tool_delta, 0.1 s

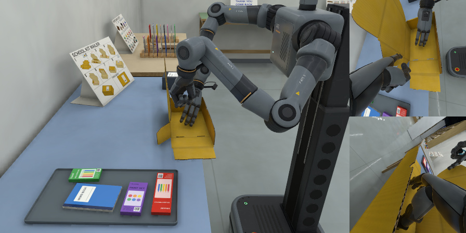R 63 602 1214, -38 93 -2, -2 -3 -100, 96, tips 17 -10 122, 29 107 123, 6 107 125, -18 107 121. L 53 445 949, 27 91 -33, 56 -42 -71, 0, tips 37 -82 87, 33 -143 96, 6 -40 65, -13 -38 60. Base. Camera 1470, 0 44 90, 100 0 0

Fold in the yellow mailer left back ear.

R501499504498501500500t502502500i500500500m500500500r500500500 L455514500489496506500t500500500i500500500m500500500r500500500 B500500500
